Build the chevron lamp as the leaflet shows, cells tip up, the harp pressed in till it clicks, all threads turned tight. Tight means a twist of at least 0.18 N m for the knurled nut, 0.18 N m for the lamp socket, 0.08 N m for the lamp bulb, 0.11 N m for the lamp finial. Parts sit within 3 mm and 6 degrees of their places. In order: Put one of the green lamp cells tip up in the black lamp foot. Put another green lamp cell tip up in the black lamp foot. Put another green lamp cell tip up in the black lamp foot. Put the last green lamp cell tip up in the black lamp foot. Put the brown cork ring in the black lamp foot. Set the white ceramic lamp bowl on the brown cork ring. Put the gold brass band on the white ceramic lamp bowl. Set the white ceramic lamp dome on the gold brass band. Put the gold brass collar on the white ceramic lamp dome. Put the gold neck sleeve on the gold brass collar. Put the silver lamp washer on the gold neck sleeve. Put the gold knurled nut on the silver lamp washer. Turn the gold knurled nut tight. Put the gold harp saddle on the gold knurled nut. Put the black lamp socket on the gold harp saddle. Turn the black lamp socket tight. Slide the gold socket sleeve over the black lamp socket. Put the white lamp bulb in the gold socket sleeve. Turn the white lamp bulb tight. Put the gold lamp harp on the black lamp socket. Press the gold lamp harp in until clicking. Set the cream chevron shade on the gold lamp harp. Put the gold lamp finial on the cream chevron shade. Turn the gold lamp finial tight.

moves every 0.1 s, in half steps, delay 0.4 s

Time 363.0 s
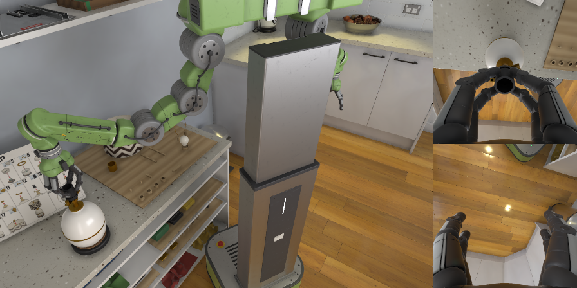C537 R638698590500600500406500534126t518426647i518574647m482574647r482426647e589655534 L374674422500600500552500585013t519514647i518485647m482485647r482516646e439636454

L500500500500622500500t499493499
L500502500500622500500t499494497i500506498m500510495r500493497
L500502502502622500500t499489494i500513495m500517491r500484494
L500502502502624500500t499484491i500520491m500524487r500478490
L502500502500624500500
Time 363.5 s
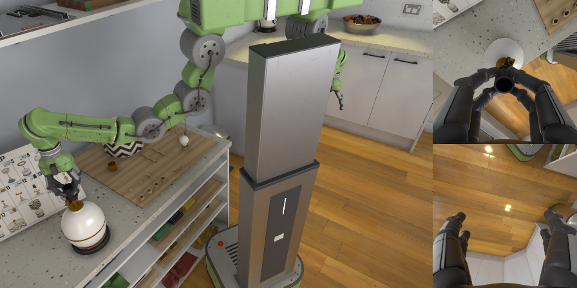C537 R638698590500600500406500534126t518426647i518574647m482574647r482426647e589655534 L374673422500600500600500507010t519510648i518484647m482487649r482514647e440633454

L502500502500622500500
L502498502500622500500
L502498502500622500500
L502498502500622500500
L502498502500622500500
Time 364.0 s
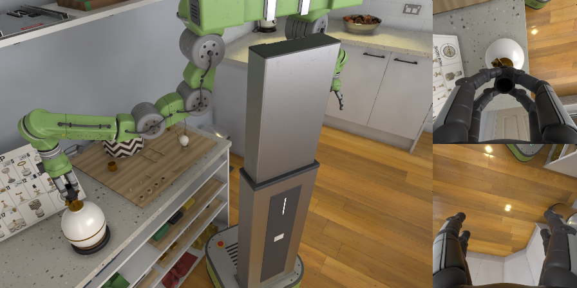C537 R638698589500600500406500534126t518426647i518574647m482574647r482426647e589655534 L374674422500600500550500414005t520508646i518487645m482489647r482511646e441629454

L502498502500622502500
L502498502500622502500
L502498502498624500500
L502498502498624500500
L502498502500622500500
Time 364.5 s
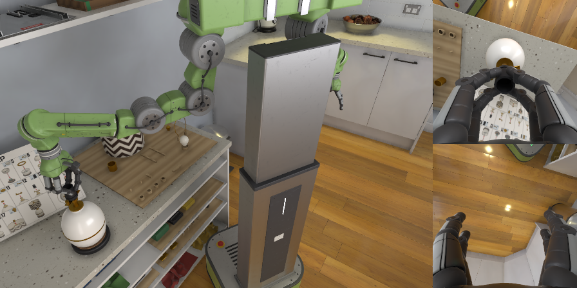C537 R638698589500600500406500534126t518426647i518574647m482574647r482426647e589655534 L373674422500600500445500416005t520508646i518487645m482489647r482511646e442625455

L502498500500622500500
Re500502500 L502498500500622500500e504470501
L502498500500622500500
L502498500500622502500e502494502
L502498500500620502500m500522489
